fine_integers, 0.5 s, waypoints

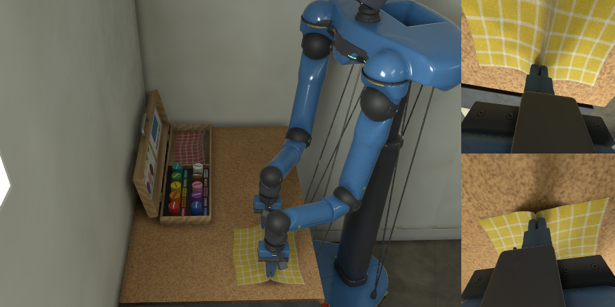R 391 122 860, 5 -1 -100, -96 29 -5, 2. L 451 333 860, 5 -1 -100, -96 28 -5, 2. Base. Camera 905 1316 2154, -24 -76 -60, -95 30 1
39071,12235,85977,-18547,24936,-654,223,45084,33252,85955,-18615,24893,-599,220,0,0,0

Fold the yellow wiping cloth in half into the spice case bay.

41714,10622,94334,-17667,23261,-3877,0,47452,31758,94237,-17674,23201,-3843,0,-5,-4,-1
